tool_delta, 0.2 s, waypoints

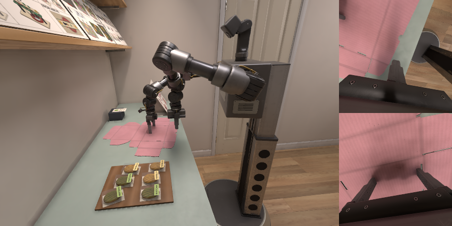R -155 536 1046, 0 100 0, 12 0 99, 110. L 25 470 920, 0 100 0, 100 0 8, 0. Base. Camera 552, -2 37 93, 100 5 0

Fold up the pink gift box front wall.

R500500507500500500500 L505509537500501522500 B500500500
